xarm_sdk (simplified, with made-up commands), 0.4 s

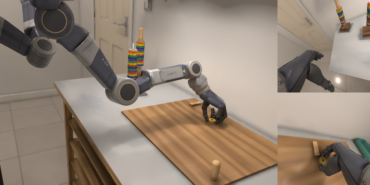R 489 -646 23, 1 0 -100, 23 -97 0, 24, tips 15 29 124, 24 67 125, 6 67 124, -10 40 63, -21 39 57. L 489 163 240, 0 0 -100, -100 0 0, 96, tips 15 12 123, 21 -106 124, 4 -106 125, -13 -107 122, -28 -104 102. Base. Camera -504 -727 501, 86 36 -37, 40 -91 5
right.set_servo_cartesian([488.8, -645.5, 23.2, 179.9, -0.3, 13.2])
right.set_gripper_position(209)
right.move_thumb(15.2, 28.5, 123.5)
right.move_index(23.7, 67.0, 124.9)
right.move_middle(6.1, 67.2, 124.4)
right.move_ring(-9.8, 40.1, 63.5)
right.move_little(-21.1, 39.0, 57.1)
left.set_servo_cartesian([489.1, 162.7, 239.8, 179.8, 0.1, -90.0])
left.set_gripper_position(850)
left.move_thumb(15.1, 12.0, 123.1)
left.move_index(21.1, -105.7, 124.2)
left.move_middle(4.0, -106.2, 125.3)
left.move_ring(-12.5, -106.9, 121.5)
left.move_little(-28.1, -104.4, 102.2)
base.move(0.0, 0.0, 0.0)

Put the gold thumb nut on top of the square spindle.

right.set_servo_cartesian([490.1, -640.3, 56.3, 180.0, -0.3, 14.2])
right.set_gripper_position(76)
right.move_thumb(16.2, 39.7, 121.4)
right.move_index(22.8, 60.0, 123.0)
right.move_middle(6.0, 62.4, 122.8)
right.move_ring(-9.8, 40.0, 58.8)
right.move_little(-20.3, 39.5, 53.6)
left.set_servo_cartesian([489.1, 162.7, 239.9, 179.9, 0.1, -90.0])
base.move(-0.2, -0.1, 0.0)
